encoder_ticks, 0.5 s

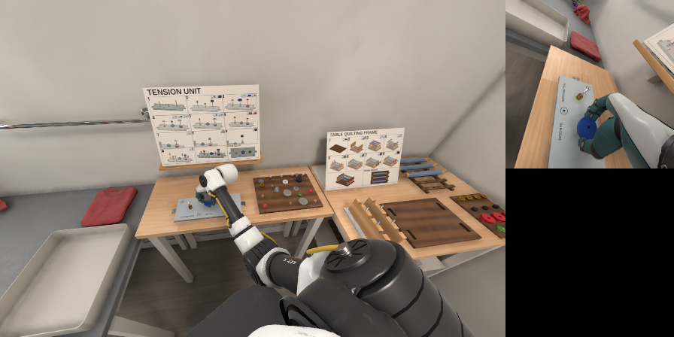R joints 26 1 87 20 -80 -30, 564 -176 850, 0 1 -100, 84 54 0, 36, tips 15 21 124, 24 72 126, 6 72 125, -10 43 56, -22 42 51. Torso joints 375. Base. Head -37 41. Camera 70 -53 1483, 59 -45 -67, -60 -80 1
2348,2055,3036,2274,1137,1704,36,15,21,124,24,72,126,6,72,125,-10,43,56,-22,42,51,375,0,0,2048,1630,2517

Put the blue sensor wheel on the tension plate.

2344,2055,3013,2276,1162,1695,22,15,24,124,24,70,126,6,70,125,-10,44,55,-22,42,51,375,0,0,2048,1630,2517
